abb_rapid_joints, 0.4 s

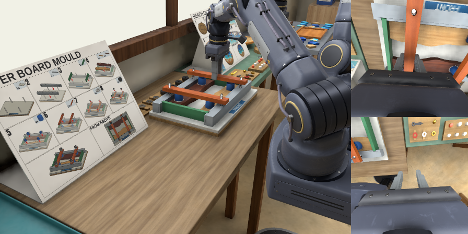R joints 28 0 1 104 -19 67 -22, 331 -425 192, 0 0 -100, 0 -100 0, 36. L joints -45 71 3 50 -17 74 -127, 470 -214 92, 0 0 -100, 0 100 0, 27. Torso joints 449. Base. Camera 5 892 515, 45 -77 -45, -86 -50 0
T_ROB_R: MoveAbsJ [28.4,0.3,0.9,104.0,-19.2,67.3,-21.6], vmax, fine, tool0;
T_ROB_R: g_MoveTo 36.3;
T_ROB_L: MoveAbsJ [-44.9,70.9,2.6,50.2,-16.9,74.3,-127.3], vmax, fine, tool0;
T_ROB_L: g_MoveTo 27.1;
Set_torso [448.9];
Set_base [0.0,0.0,0.0];

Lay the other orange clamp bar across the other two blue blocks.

T_ROB_L: MoveAbsJ [-44.7,71.3,2.6,50.6,-17.0,73.5,-127.2], vmax, fine, tool0;
T_ROB_L: g_MoveTo 41.1;
Set_base [0.1,0.0,0.0];
